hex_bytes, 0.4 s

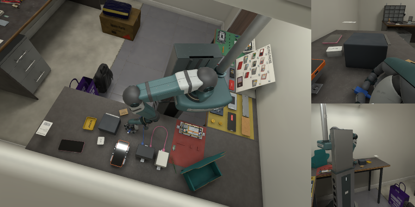R -42 1099 289, -30 77 -57, -89 0 47, 1, tips 19 36 106, 18 58 107, 6 45 63. Base. Camera 1102, 12 89 43, 99 -14 0

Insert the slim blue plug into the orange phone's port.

9926C96F08E67196D0FFF800800800800800800800800800800800800
